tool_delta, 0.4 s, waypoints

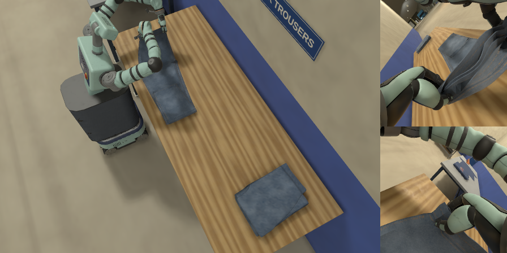R -370 1510 1441, 0 100 0, -44 0 90, 2, tips 13 34 103, 17 49 105, 4 48 105. L -229 1511 1510, 0 100 -1, -44 1 90, 4, tips 14 -32 103, 18 -50 105, 4 -49 105. Base. Camera 1710, -2 90 45, 100 3 0

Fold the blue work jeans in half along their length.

R500499498500500500498t501511496i500490496m500495498 L499499498500500500496t500489496i499509497m500504498 B500500500
